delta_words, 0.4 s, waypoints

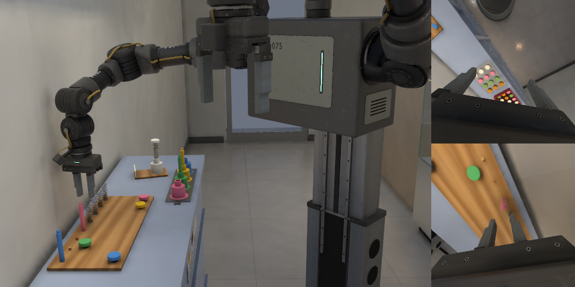R -415 528 1320, 0 100 0, -96 0 29, 30. L 22 132 692, 0 100 0, 66 0 -75, 110. Base. Camera 657, -1 28 96, 100 3 0

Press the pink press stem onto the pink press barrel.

R left 12 down 2 near 21 tipleft 1 L right 1 away 1 B500500500
